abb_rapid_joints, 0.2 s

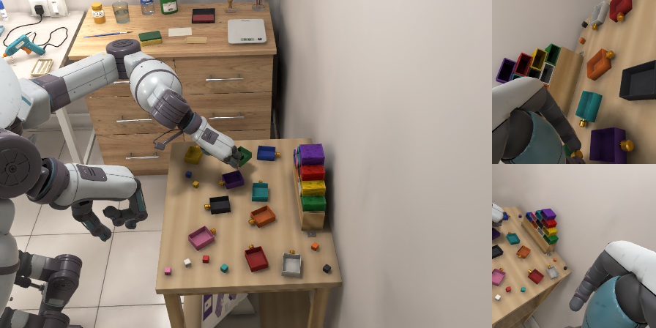R joints 153 72 -62 117 106 -97 28, 545 -315 1208, 0 0 -100, 91 42 0, 11, tips 21 35 153, 23 80 154, 9 54 92. L joints 115 57 -72 127 45 -77 25, 739 192 871, 34 35 -87, -80 60 -7, 0, tips 21 -43 153, 25 -72 155, 9 -55 80. Torso joints 238. Base. Camera 744 -831 1834, 3 72 -69, 100 -5 -1
T_ROB_R: MoveAbsJ [152.6,72.0,-61.7,117.2,106.2,-97.1,27.6], vmax, fine, tool0;
T_ROB_R: g_MoveTo 11.4;
T_ROB_R: Set_thumb [21.4,35.4,153.1];
T_ROB_R: Set_index [23.3,80.3,154.3];
T_ROB_R: Set_middle [8.9,54.0,92.5];
T_ROB_L: MoveAbsJ [115.3,56.9,-71.9,127.4,44.8,-76.9,24.6], vmax, fine, tool0;
T_ROB_L: g_MoveTo 0.2;
T_ROB_L: Set_thumb [20.9,-43.0,152.8];
T_ROB_L: Set_index [24.7,-72.0,154.6];
T_ROB_L: Set_middle [8.8,-55.2,79.5];
Set_torso [238.1];
Set_base [0.0,0.0,0.0];

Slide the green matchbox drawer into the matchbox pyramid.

T_ROB_R: g_MoveTo 11.7;
T_ROB_R: Set_thumb [21.5,35.0,153.1];
T_ROB_R: Set_index [23.2,80.5,154.3];
T_ROB_R: Set_middle [8.9,54.0,92.2];
T_ROB_L: MoveAbsJ [116.4,54.5,-71.8,123.2,52.8,-66.3,10.7], vmax, fine, tool0;
T_ROB_L: g_MoveTo 0.0;
T_ROB_L: Set_thumb [21.9,-54.0,149.8];
T_ROB_L: Set_index [25.7,-62.0,151.6];
T_ROB_L: Set_middle [8.8,-56.2,78.5];
Set_base [0.0,0.1,0.0];
